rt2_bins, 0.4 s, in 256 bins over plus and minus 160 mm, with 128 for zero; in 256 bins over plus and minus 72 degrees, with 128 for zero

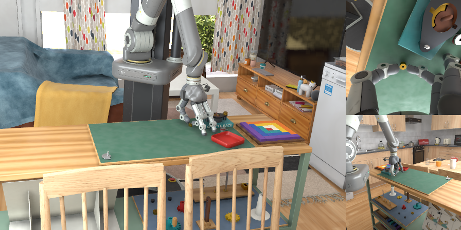R 352 384 862, 1 2 -100, 51 86 2, 17, tips 0 -22 158, 30 106 171, 0 19 160, -30 105 171. Base. Camera 1933 750 1494, -90 -26 -35, -29 95 6

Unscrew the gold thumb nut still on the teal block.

0 126 131 146 128 128 117 226 128 128 128 128 140 120 128 128 128 128 141 120 128 128 128
